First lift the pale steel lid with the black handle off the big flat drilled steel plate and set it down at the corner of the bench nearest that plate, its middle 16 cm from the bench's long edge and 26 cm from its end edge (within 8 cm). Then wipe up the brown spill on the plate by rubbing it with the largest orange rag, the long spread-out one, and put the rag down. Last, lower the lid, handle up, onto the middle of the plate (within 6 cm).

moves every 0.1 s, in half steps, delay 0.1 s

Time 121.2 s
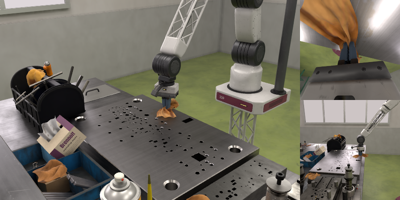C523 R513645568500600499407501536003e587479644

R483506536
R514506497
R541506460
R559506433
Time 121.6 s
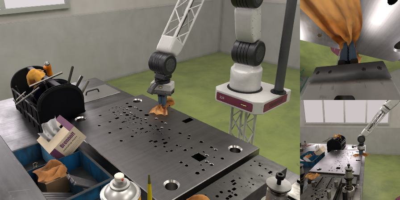C523 R513645571500600500407500536003e587479645

R561506426
R548506437
R520506466
R488506502
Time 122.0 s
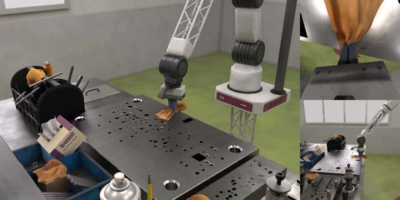C523 R523645558500600500407500536003e591479639

R461506539
R441506567
R441506573
R455506564
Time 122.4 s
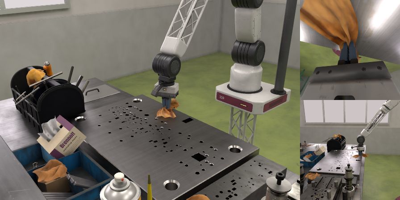C523 R513645568500600499407501536003e587479644

R483506536
R515506499
R541506460503502501500
R562506430502510499500
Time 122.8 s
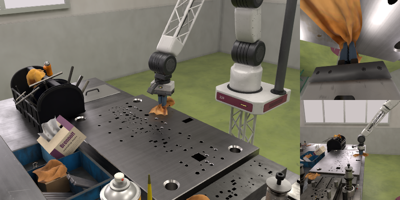C523 R513645571500600500407500536003e587479645

R564506423499514498500
R552506431499516498500
R524506460500516500500
R496506499500516500500
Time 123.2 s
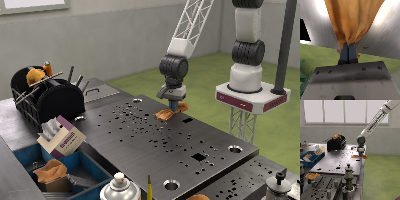C523 R524645557500600501411500546003e591480639

R466506535499516498500
R441506556499516498500
R427506565500516500500
R419506564501518502500
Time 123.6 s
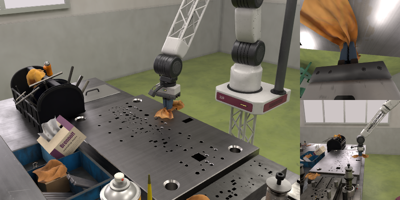C523 R514645566500600500418501557003e587480642

R420506555501518502500
R427506544500516500500
R439506532502516499500
R452506519502516499500
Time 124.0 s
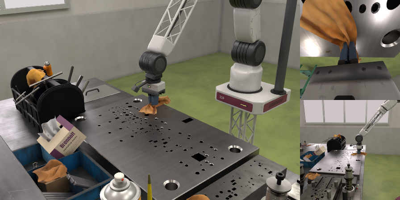C523 R499645575500600500425500566003e580481646

R468506511501514502500
R485506505
hold
hold
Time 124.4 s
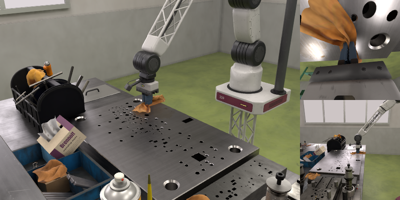C523 R495645577500600500429500571003e578482646

hold
R507506489
R519506470
R535506448
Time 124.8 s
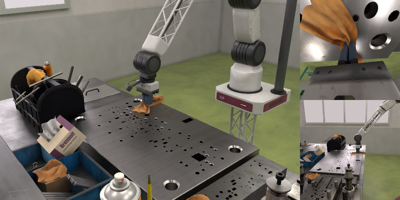C523 R496645575499600500429500571003e578482646

R544506432
R550506425
R552506423
R552506423
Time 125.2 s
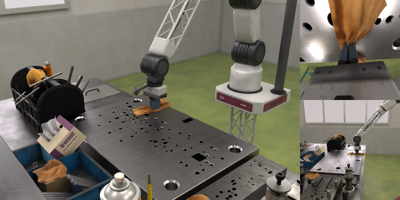C523 R506645559499600500429499571003e582483638

R551506427
R545506436
R536506445
R517506471
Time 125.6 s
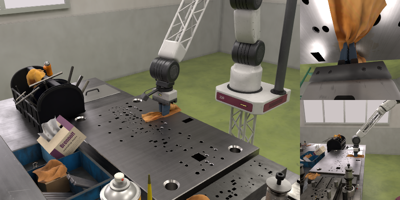C523 R514645547499600500429499571003e585485633

R490506508
R464506542
R446506571
R450506581
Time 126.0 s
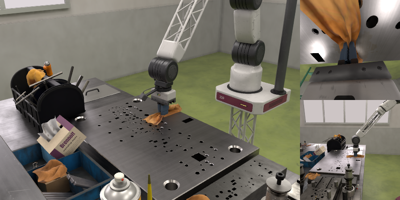C523 R509645553500600500429500570003e584484635

R464506572
R490506544
R523506507
R548506468
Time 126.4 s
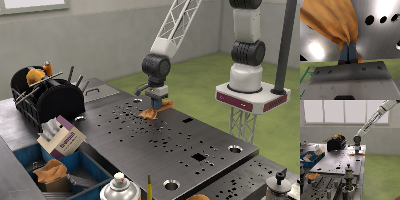C523 R507645562499600500429500571003e583483640

R565506437
R561506426
R545506434
R520506466
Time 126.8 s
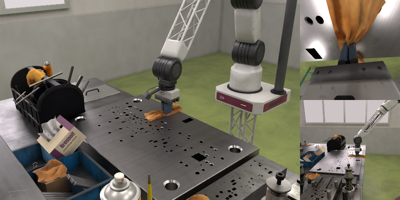C523 R517645550499600500429499571003e587483635

R491506505
R465506540
R444506566
R436506579
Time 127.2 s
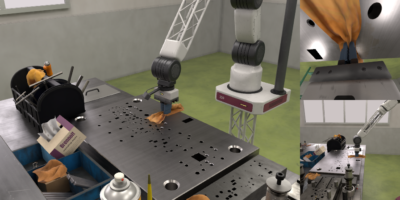C523 R514645553500600500429500571003e587484635

R432506585
R435506580
R440508572
R451508559
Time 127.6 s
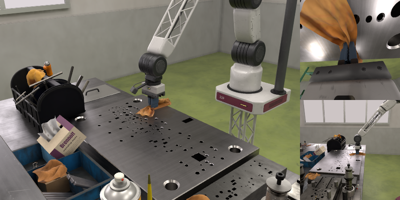C523 R500645569500600500429500571003e581483642

R461506545
R474506530
hold
hold
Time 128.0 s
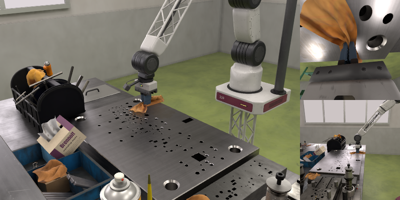C523 R493645577500600500429500571003e577483647

hold
R499484503
R494466506500502500500
R477448519500504500500
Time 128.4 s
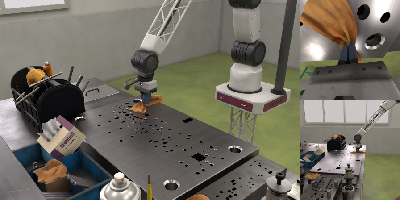C523 R493643578500600500429500571003e578482647

R461444533
R441458550500504500500
R427482563
R420496570500504500500
